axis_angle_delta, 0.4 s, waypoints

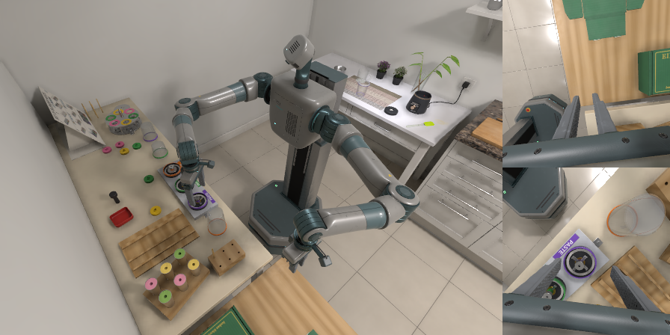R 661 0 119, 0 0 -100, 81 59 0, 105. L 581 523 176, 0 0 -100, 100 0 0, 27. Base. Camera 938 711 1048, -44 -53 -72, -77 64 0

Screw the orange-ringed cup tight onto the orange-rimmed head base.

right position: 0.2 6.1 4.6; rotation: 0.00 0.00 1.00 50.9
base: 0.0 0.0 0.0
